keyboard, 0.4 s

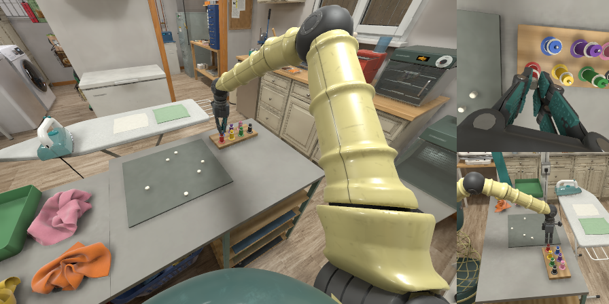R -39 505 800, 0 100 1, 95 0 32, 13. Base. Camera 625, 0 65 76, 100 0 0

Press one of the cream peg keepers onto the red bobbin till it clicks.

> f14 x13
